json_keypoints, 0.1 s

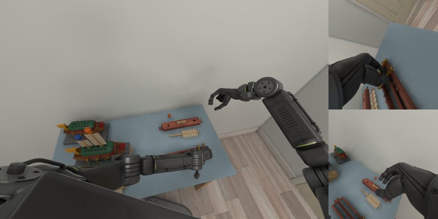R 550 -100 326, -32 38 -87, 77 64 0, 22, tips 13 22 104, 20 57 106, 5 57 105, -8 33 56, -18 33 50. L 439 -122 26, 38 19 -91, -44 90 0, 0, tips 13 -31 104, 14 -47 106, 5 -36 58, -8 -34 52, -17 -33 47. Base. Head 15 52. Camera 127 17 788, 59 16 -79, 25 -97 0
{"right": {"points": [588.6, -145.7, 430.3, 533.9, -113.2, 326.4, 566.2, -86.4, 326.3], "thumb": [12.8, 22.0, 104.2], "index": [20.4, 56.8, 105.7], "middle": [4.8, 56.5, 105.0], "ring": [-8.2, 33.5, 55.7], "little": [-17.6, 32.5, 50.2]}, "left": {"points": [392.9, -144.1, 134.6, 434.2, -112.6, 25.9, 443.0, -130.5, 25.9], "thumb": [12.9, -31.2, 104.4], "index": [14.2, -47.4, 105.7], "middle": [5.4, -36.4, 58.4], "ring": [-8.0, -33.7, 52.2], "little": [-17.2, -33.2, 47.2]}, "base": [0.0, 0.0, 0.000], "head": [0.254, 0.909]}

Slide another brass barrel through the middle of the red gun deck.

{"right": {"points": [588.8, -145.7, 430.2, 534.1, -113.1, 326.3, 566.4, -86.4, 326.2], "thumb": [12.6, 22.2, 104.2], "index": [20.3, 57.5, 105.7], "ring": [-8.3, 33.4, 55.6], "little": [-17.8, 33.0, 49.8]}, "left": {"points": [393.2, -144.2, 139.9, 434.5, -112.6, 31.3, 443.3, -130.6, 31.2], "thumb": [13.7, -40.6, 101.5], "index": [15.5, -36.3, 101.6], "middle": [5.4, -36.4, 56.7], "ring": [-8.0, -33.7, 50.2], "little": [-17.1, -33.2, 46.1]}}
